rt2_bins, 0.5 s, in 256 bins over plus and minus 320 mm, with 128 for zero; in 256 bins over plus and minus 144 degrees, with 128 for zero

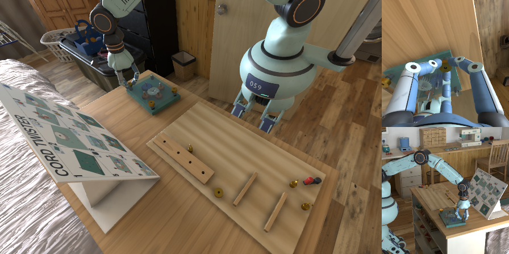R 451 -430 855, 0 0 -100, -81 -58 0, 18, tips 0 -16 146, 16 5 146, -13 11 146. Base. Camera 741 173 1306, -47 -42 -78, -64 76 -2

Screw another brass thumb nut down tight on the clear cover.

0 128 128 128 128 128 103 230 128 128 128 128 129 128 127 127 128 128 128 128
